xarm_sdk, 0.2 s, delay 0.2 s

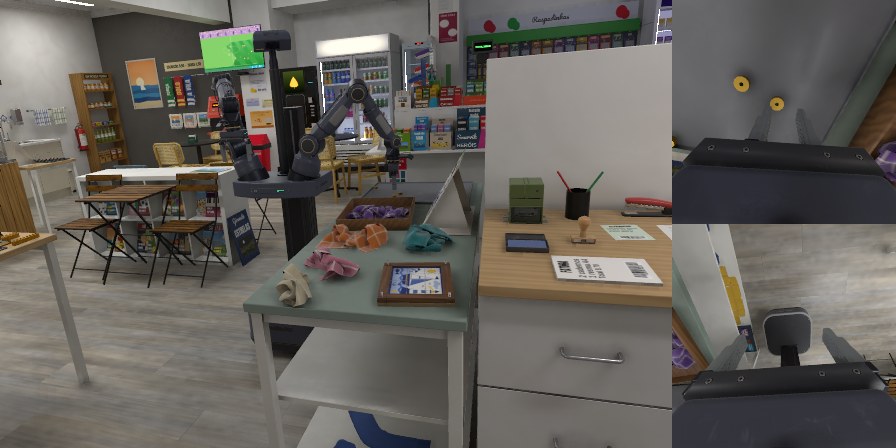R 445 5 306, 0 0 -100, 0 -100 0, 110. L -69 575 64, 0 0 -100, 98 18 0, 35. Base. Camera 2206 1042 576, -91 -32 -28, -31 95 -8
right.set_servo_cartesian([445.3, 4.7, 305.8, 179.9, 0.1, 0.0])
right.set_gripper_position(850)
left.set_servo_cartesian([-68.5, 575.0, 64.4, 179.8, 0.0, 100.2])
left.set_gripper_position(269)
base.move(0.0, 0.0, 0.0)

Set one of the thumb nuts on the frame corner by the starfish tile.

right.set_servo_cartesian([445.3, 4.5, 305.8, 179.9, 0.1, 0.0])
left.set_servo_cartesian([-80.3, 571.6, 57.7, 179.9, 0.0, 104.2])
